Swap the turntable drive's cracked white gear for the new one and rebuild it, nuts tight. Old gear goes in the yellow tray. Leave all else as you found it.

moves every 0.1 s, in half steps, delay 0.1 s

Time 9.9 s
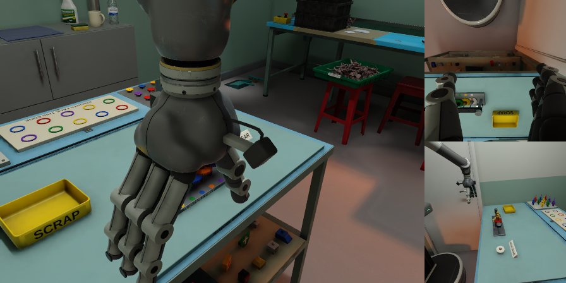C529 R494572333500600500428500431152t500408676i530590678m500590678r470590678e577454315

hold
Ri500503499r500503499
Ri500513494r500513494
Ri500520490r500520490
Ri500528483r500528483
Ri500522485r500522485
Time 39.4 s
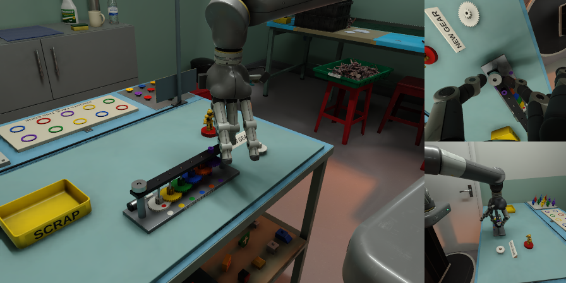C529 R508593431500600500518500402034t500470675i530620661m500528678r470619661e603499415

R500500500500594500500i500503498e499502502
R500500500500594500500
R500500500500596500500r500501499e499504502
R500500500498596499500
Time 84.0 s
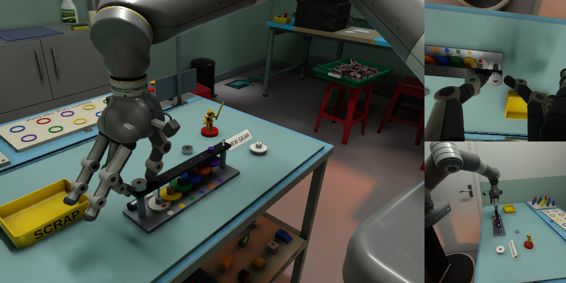C529 R466594384500600500430500429035t500470676i530623658m500528679r470621661e557499412

R500500500499596502500i500501499r500503497e502502501
R500498500499596502500r500505496
R502500501500594500500r500503497e501504503
R500500500500594500500
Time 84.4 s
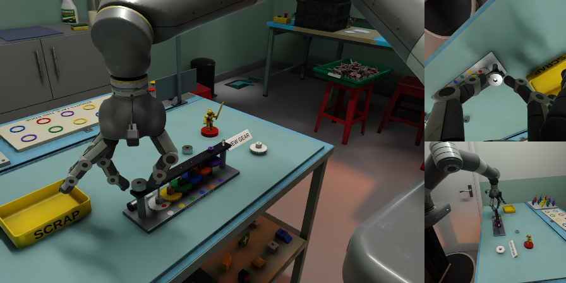C529 R466594384500600500400500494035t500470676i530624657m500528679r470621660e558499412

R500500500500596500500r500504496
R500500500500596500500r500503497e502502501
R500500500499594502500
R501500503499594502500e502504504
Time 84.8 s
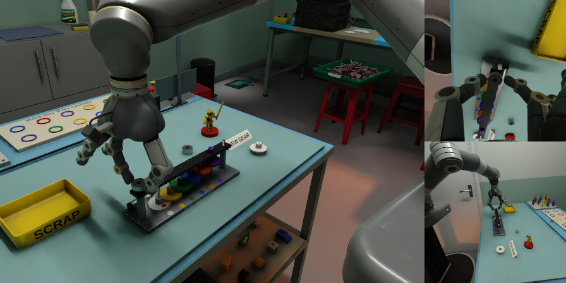C529 R466594384500600500422500562035t500470676i530624657m500528679r470620661e557499412

R502498501500594500500r500503497
R501500498498596499500e500502500
R500500500500596500500r500503497
R500500500500594500500r500506494e500500500
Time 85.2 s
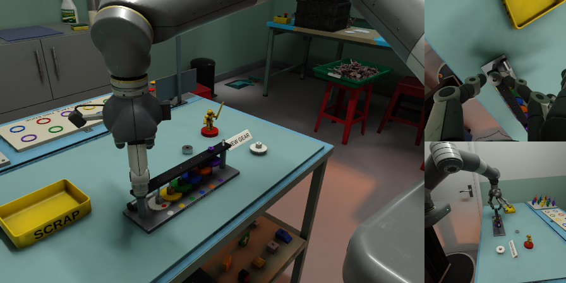C529 R466594384500600500484500599035t500470676i530624657m500528679r470618663e558500412

R501500498500594500500
R500500500500596500500e501504503
R500500500500596500500t500501500m500498500
R500500500500594500500t500506500m500494500e502502501
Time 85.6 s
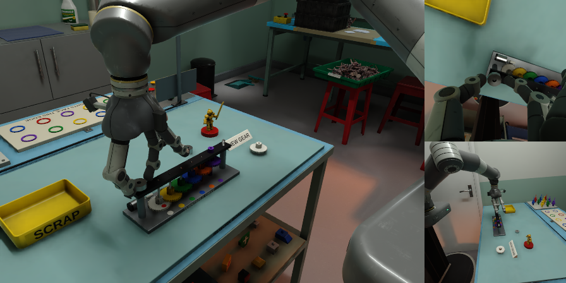C529 R466594384500600500553500585035t500470676i530624657m500528679r470619662e558500412

R500500500500594500500
R500500500500582500500t500506500m500494500e502500501
R502500501500546500500t500502499i500500501m500496498r500505495
R502500501500514500500t500504498i500498502m500493497r500503498
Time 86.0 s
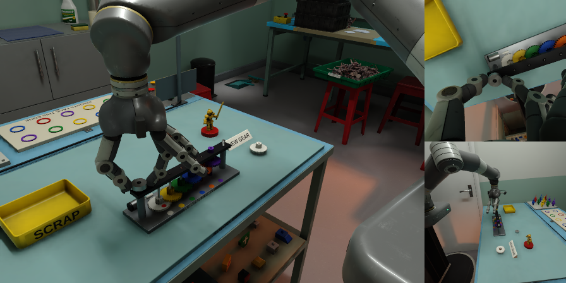C529 R466594384500600500593500536026t500474676i530624657m500523679r470619662e558500412

Rt500507497i500493506m500490496r500498502
Ri500493506r500494504
R500498500500488500500t500509498i500492506m500490497r500491506
R500498500500450500500i500492506r500492506e502502501
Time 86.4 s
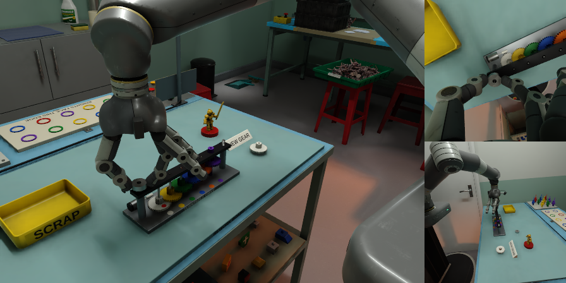C529 R466594384500600500594500535024t500474676i530619662m500521677r470615665e558500412

R500498500500416500500i500492506r500492505
R502498501500404500500i500492505r500492505e502500501
R502498501500404500500t500508497i500492505r500495503
R502500501500402500500i500492505r500494503e502500501
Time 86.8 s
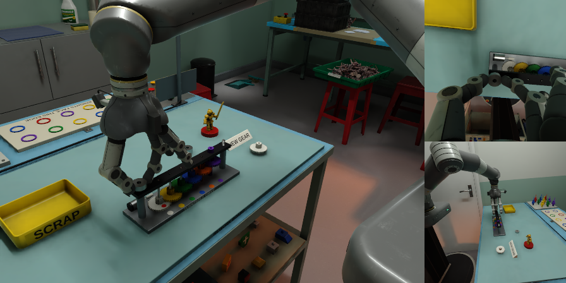C529 R466594384500600500557500582023t500475676i530609669m500521678r470605671e558500412

R500500500500402500500i500492505
R502498501500404500500i500492504r500495502e502500501
R502498501500404500500r500495502
R502500501500402500500i500496502r500495502e502500501
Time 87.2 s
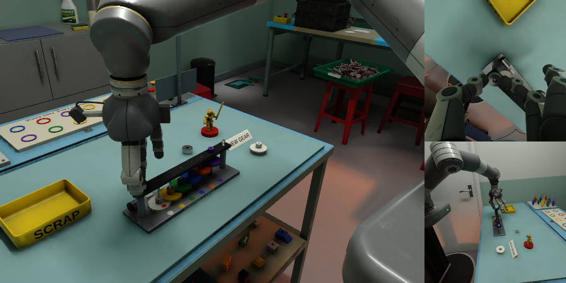C529 R466594384500600500486500599023t500475676i530599674m500521678r470599674e557500412

R502498501500402500500i500496502r500496502
R502498501500402500500e502500501
R502498501500404500500
R502498501500404500500e502502501
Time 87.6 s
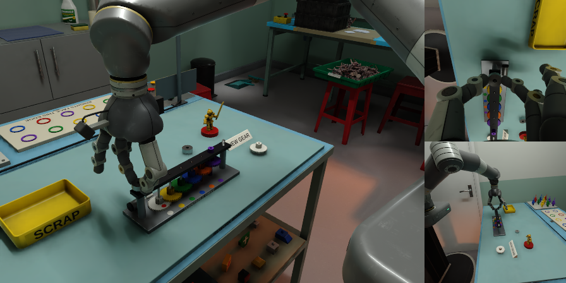C529 R466594384500600500422500563023t500475676i530595676m500521678r470595676e557500412

R502498501500402500500
R502498501500402500500e500500500
R502498501500404500500
R501500503500404500500e500500500
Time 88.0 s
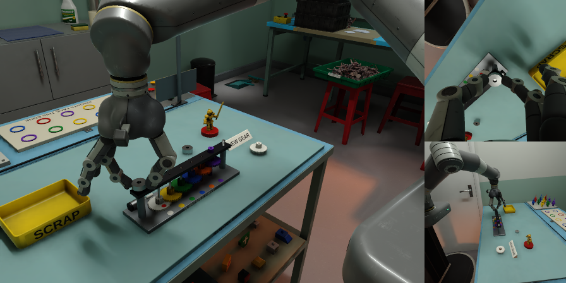C529 R466594384500600500400500493023t500475676i530595677m500522678r470595676e558500412

R501498503500402500500
R501498503502402501500e500500500
R502500501502404501500
R502498501501404498500e498500499
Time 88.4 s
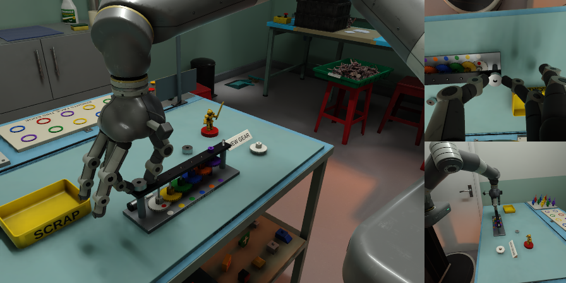C529 R466594384499600500431499428023t500475676i530595677m500522678r470595676e558500412

R501498503501402498500
R499500502500402500500e500500500
R500498500502402501500
R502498501502404501500e500500500
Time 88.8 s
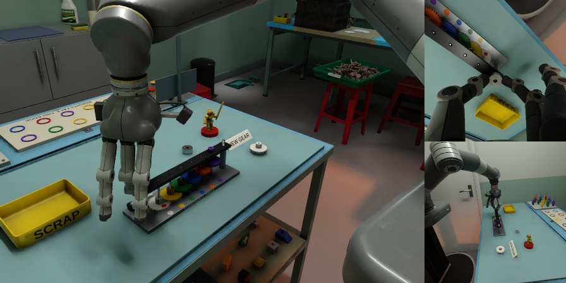C529 R466594384500600499498499400023t500476675i530595677m500522678r470595676e558500412

R500500500500404500500
R502500501500402500500e500502500
R502498501502402501500
R502498501500404500500t500503499m500493498e500500500
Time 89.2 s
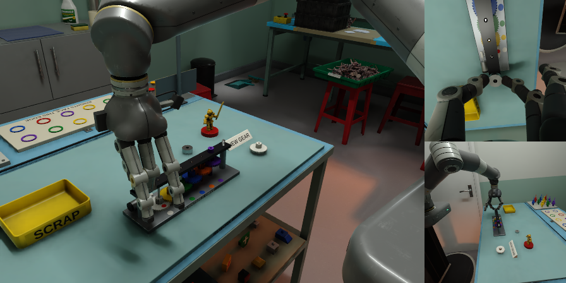C529 R466594384500600500567500425023t500476675i530595677m500522678r470595676e558499412

R502500501500408500500t500501500m500499500
R500500500500446500500t500499500m500502500
R500498500500520500500t500498500m500503500e500500500
R500500500500576500500t500497500m500504500e501504503
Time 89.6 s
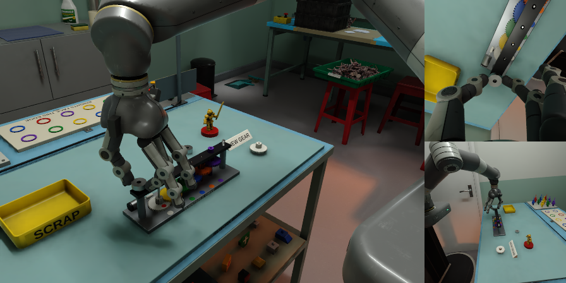C529 R466594384500600500594500465026t500474676i530595677m500524678r470595676e558499412

R500500500500596500500t500497500
R501500498500598500500i500510495m500503500r500510495e500500500
R500500500500596500500t500498500i500517491r500517491
R500500500500594500500i500523486r500520488e500502500
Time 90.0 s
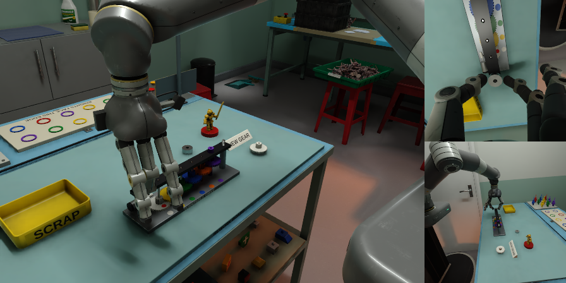C529 R466594384500600500548500412033t500471676i530599674m500527678r470600674e558499412

R500498500500594500500i500519487r500516489
R500498500500596500500r500513490e499502502
R500500500500596500500i500507494r500509492
R500502500500594500500i500504496r500506495e499504502
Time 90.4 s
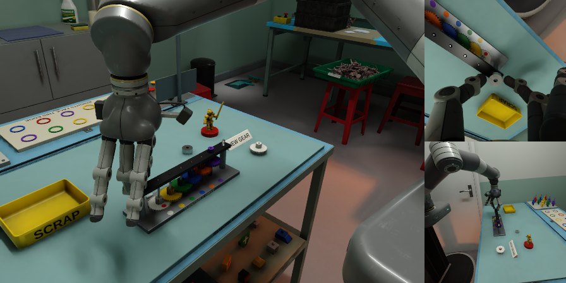C529 R466594384500600500477500403034t500470676i530621660m500528678r470620661e558499412

R500500500500594500500
R500498500500596500500i500503497
R500498500500596500500i500503497e500500500
R500500500499594502500
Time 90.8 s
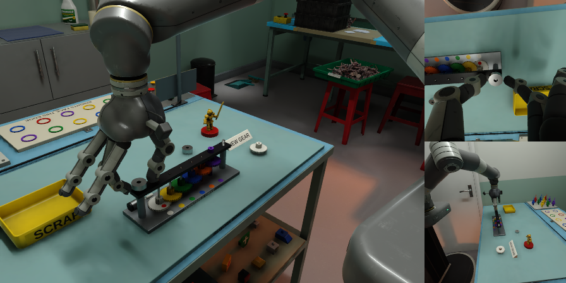C529 R466594384500600501418500443034t500470676i530621661m500528678r470624657e557499411

R500500500497594501500e502504504
R502500501498596499500i500503497
R500500500500596500500e500502500
R500500500500594500500i500503497
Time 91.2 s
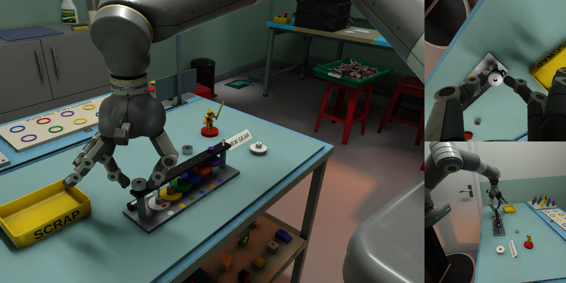C529 R466594385500600500401500513034t500470676i530619662m500528678r470624657e558499412

R502500501500594500500i500503497e502502501
R500500500500596500500i500503497
R500500500500596500500i500503497e501502503
R500500500500594500500i500503497
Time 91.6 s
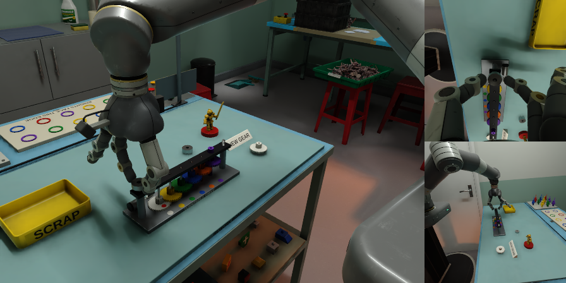C529 R466594385500600500434500575034t500470676i530617663m500528678r470624657e558499412

R500500500500594500500i500504496e502502501
R500500500500594500500
R500500500500596500500i500506495e503502502
R501500498500596500500
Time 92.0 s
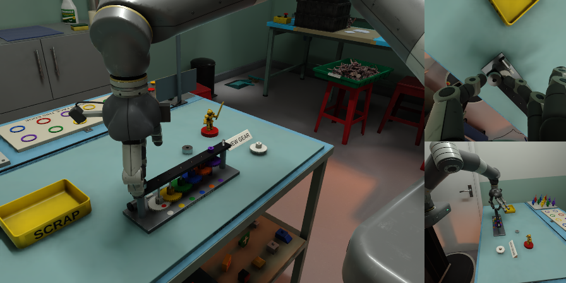C529 R466594385500600500501500600034t500470676i530615665m500528678r470624657e557499412

R501500498500594500500e503500502
R500500500500594500500t500501500i500508493m500499500
R502500501500596500500t500505500i500507494m500495500e503502502
R500500500500596500500
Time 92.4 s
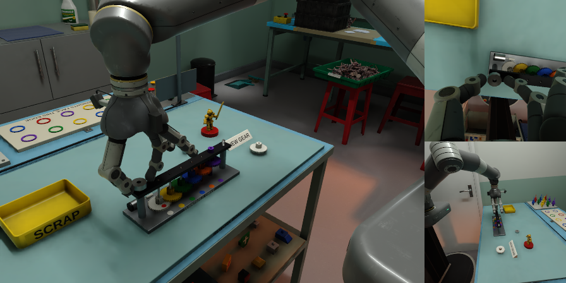C529 R466594385500600500568500574034t500470676i530620661m500528678r470624657e558499412

R500500500500570500500t500502500m500495500
R500498500500498500500t500502499i500501499m500498499e502500501
R502498501500432500500t500504499i500498502m500495498r500497503e502504504
R502500501500406500500t500507497i500494505m500490496r500493506
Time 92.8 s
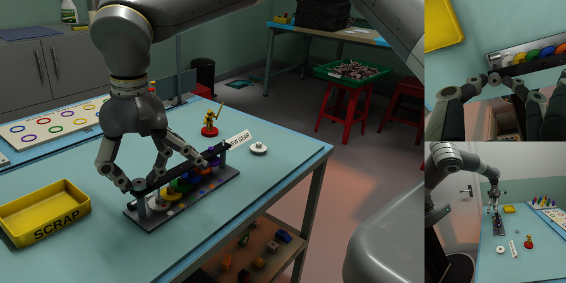C529 R466594384500600500583500556027t500473676i530624657m500523678r470624657e558500412

R500500500500404500500i500492507r500493506e500500500
R500500500500404500500t500509497i500492506m500490497r500492506
R502500501500404500500i500492506r500492506e502500501
R502500501500404500500t500508498i500492506r500492506
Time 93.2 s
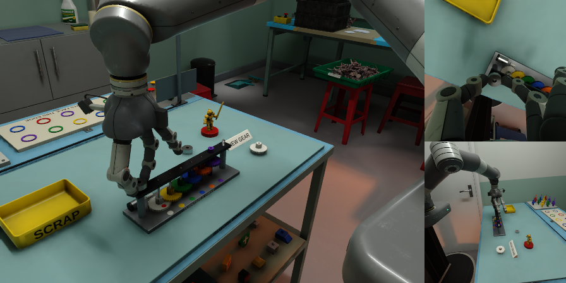C529 R466594385500600500524500597025t500474675i530616665m500522677r470616664e558500412

R502500501500406500500i500492505r500492505e502502501
R502500501500406500500i500492505r500492505
R502500501500404500500i500495503r500493504e502500501
R502500501500404500500i500494503r500493504
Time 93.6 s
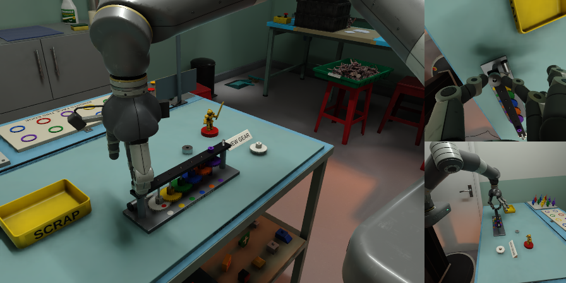C529 R466594384500600500454500589025t500474676i530606671m500522677r470606671e558500412

R502500501500404500500e502500501
R502500501500404500500i500495503r500495502
R502500501500406500500i500495502r500496502e502502501
R502500501500406500500
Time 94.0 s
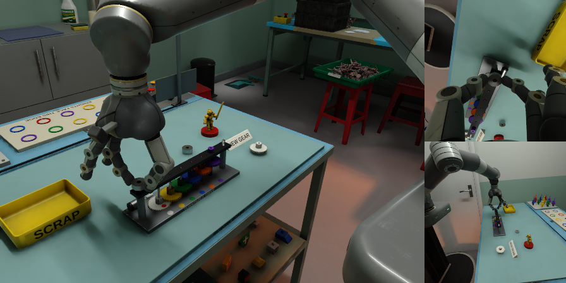C529 R466594384500600500406500534025t500474676i530601674m500522677r470599675e558499412

R502500501500404500500r500496502e500500500
R502500501500404500500i500497501r500497501
R501500503500406500500e500502500
R501500503502406501500
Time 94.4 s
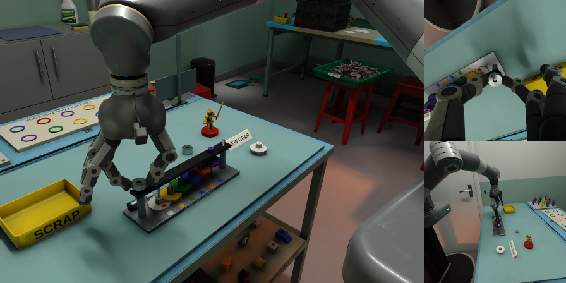C529 R466594384500600499407500463025t500475675i530596676m500523678r470595676e558499412

R501500503502404501500e500500500
R502500501501404498500
R500500500501406498500e497502501
R500500500502406501500
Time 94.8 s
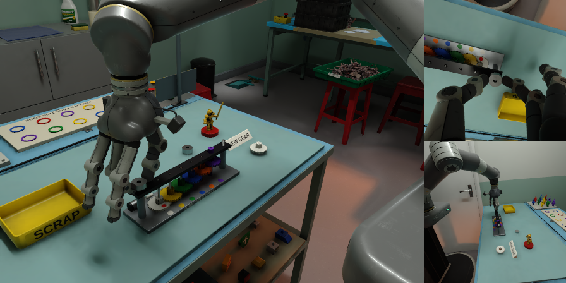C529 R466594384500600500455500411025t500475675i530595676m500523678r470595676e558499412

R502500501500404500500e502500501
R502500501500404500500
R499500502500406500500e500500500
R500500500502406501500
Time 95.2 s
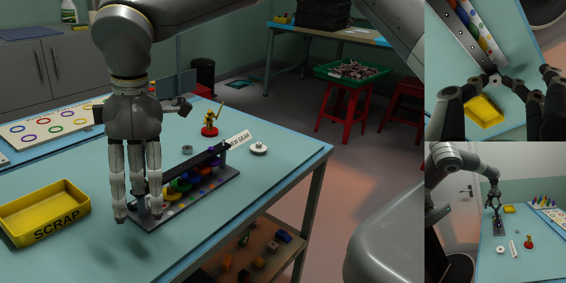C529 R466594384500600500526500404024t500475675i530595676m500523678r470595676e558499412

R500500500502404501500e500502500
R500500500500404500500
R500500500500404500500e499502502
R500500500500412500500
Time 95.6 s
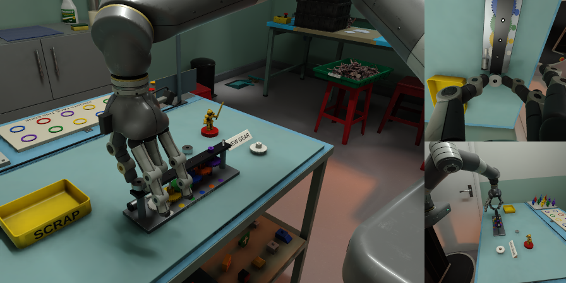C529 R466594384500600500584500446024t500475675i530595676m500523678r470595676e558499412

R500500500500446500500
R500500500500482500500
hold
hold
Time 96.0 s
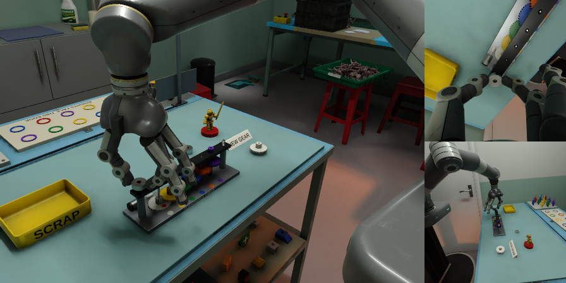C529 R466594384500600500597500477024t500475675i530595676m500523678r470595676e558499412

R500498500
R500496500
R500494500
R500492500
R500494500
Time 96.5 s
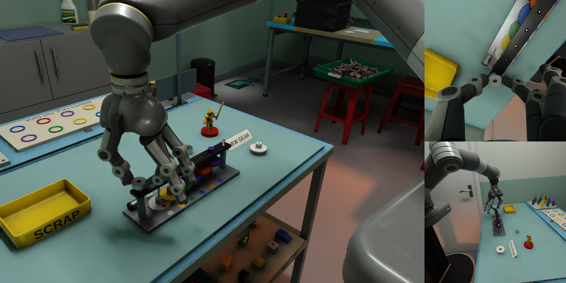C529 R466593384500600500597500476024t500475675i530595676m500523678r470595676e558499411

hold
hold
R500488500
R502478501
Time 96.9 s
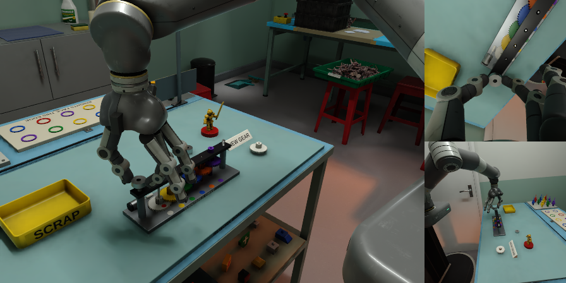C529 R466592384500600500597500476024t500475675i530595676m500523678r470595676e558498411

R500480507500506500500e506496499
R497490517500518500500e503502502
R490496539500544500500e501504503
R486498560500568500500e498508503
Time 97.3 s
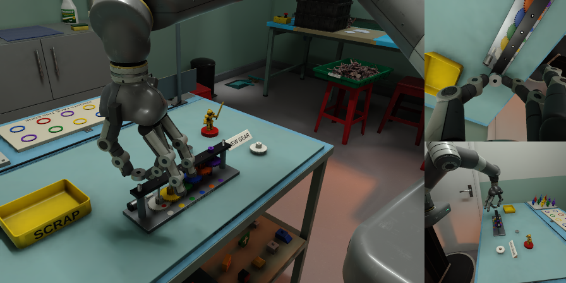C529 R466589386500600500595500470024t500475675i530595676m500523678r470595676e559497411

R484500575500582500500e498510503
R483500581500588500500e495510504
R483498581500590500500e492512505
R483500581500590500500e489512503
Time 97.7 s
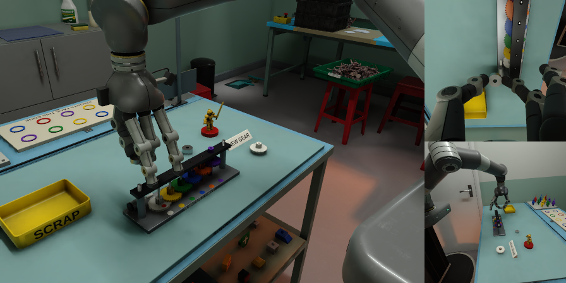C529 R462589402500600500562500422024t500475675i530595676m500523678r470595676e559499412

R483502581502590501500e486516503
R483506581503590499500e483520504
R484528579500590500500e477532507
R484554575500584500500e475544510
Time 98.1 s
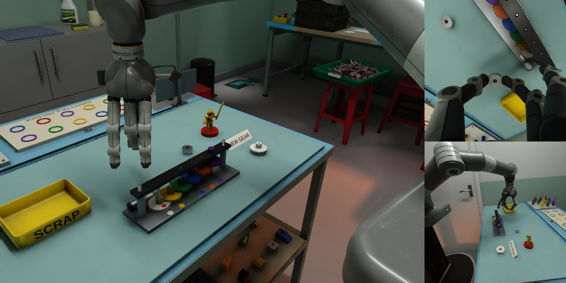C529 R458589419500600500498500400024t500475675i530595676m500523678r470595676e555503413

R488578561502564501500e477554514
R490588539502542501500e484556514
R497580517502522501500e490548513
R500560504
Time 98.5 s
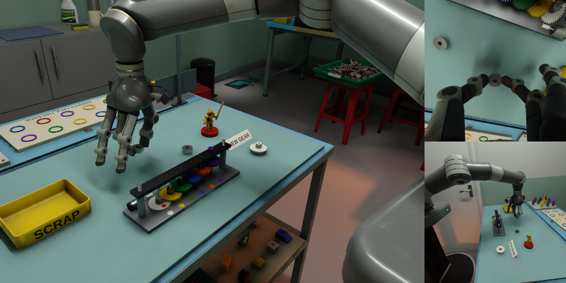C529 R455604433500600499449499414024t500475675i530595676m500523678r470595676e550514415

R499536497
R501518498
hold
hold
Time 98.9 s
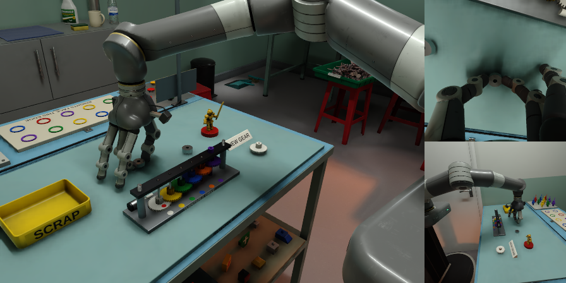C529 R455614433500600500447500415024t500475675i530595676m500523678r470595676e549519416

hold
hold
R500500500500498500500t500503499m500494498
R500498500500496500500t500499500m500499500
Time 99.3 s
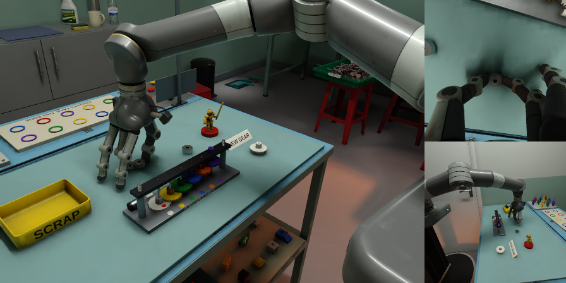C529 R455614433500600500447500415024t500475675i530595676m500523678r470595676e550519416

R498492499500500500500t500498500m500502500
R500480500t500497500m500503500
R501456498500502500500t500497500m500504500
R503432499500504500500t500496500i500511494m500505500r500511494e507466493
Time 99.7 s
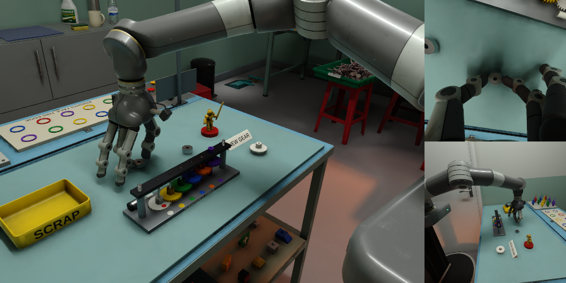C529 R455611433500600500447500415029t500473676i530595676m500525678r470595676e550518416

R506418494500512500500i500520489r500517491e514460492
R515422488500524500500t500497500i500520488r500517490
R531446477498548499500i500518488r500516489
R544472464497568501500i500512491r500514490
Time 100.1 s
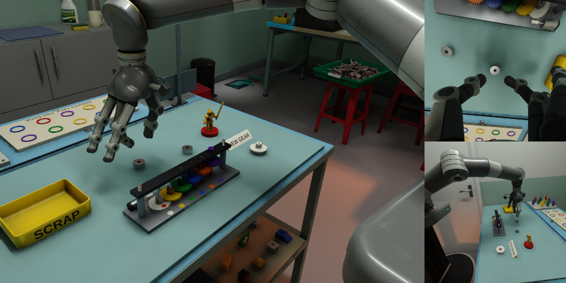C529 R458594431499600500436500424037t500469676i530614666m500529678r470611667e553509414

R550490461499576502500i500508494r500510492e557474507
R552496462499578502500i500504497r500506495e557480507
R550500461497580501500e552482504
R549500460497580501500e548482502
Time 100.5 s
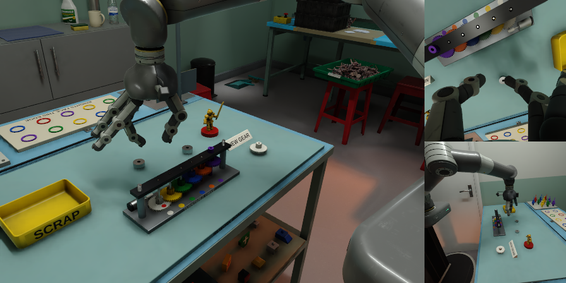C529 R469592423498600500404498472038t500468676i530624658m500529678r470623658e565502415

R549500460497578501500i500501499e548480499
R551500459499578502500i500502498e547480496
R550500461499578502500e545480495
R548498461499576502500e539480494
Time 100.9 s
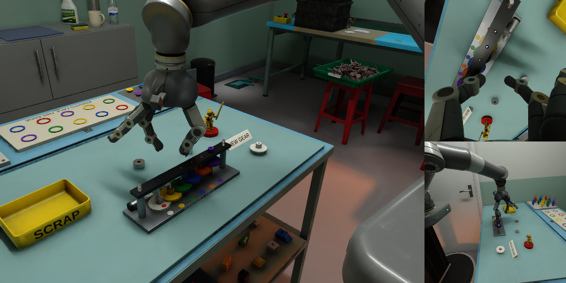C529 R480592414497600502405496531038t500468676i530623659m500529678r470624657e576497415

R539500468498564499500e530484493
R525500478498540499500i500503497e518492494
R514500490498520499500
R504500498
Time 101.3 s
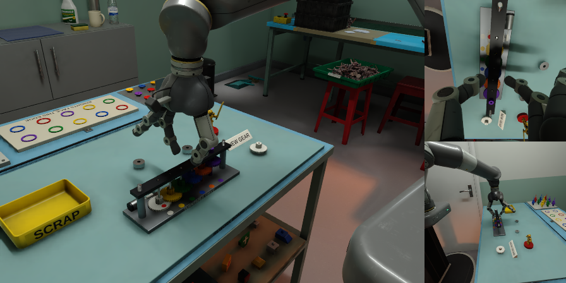C529 R487592408497600502425496566038t500468676i530623659m500529678r470624657e583494413

hold
hold
hold
R500508500500502500500
